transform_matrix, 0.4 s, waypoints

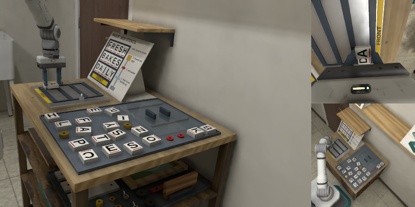R 471 448 56, 0 0 -100, -100 3 0, 47. Base. Camera 72 -747 434, 61 71 -35, 78 -62 9
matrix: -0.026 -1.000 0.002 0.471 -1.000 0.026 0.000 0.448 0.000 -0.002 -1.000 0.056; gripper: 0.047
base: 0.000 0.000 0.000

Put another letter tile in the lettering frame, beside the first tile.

matrix: -0.025 -1.000 0.002 0.472 -1.000 0.025 0.000 0.447 0.000 -0.002 -1.000 0.043; gripper: 0.039
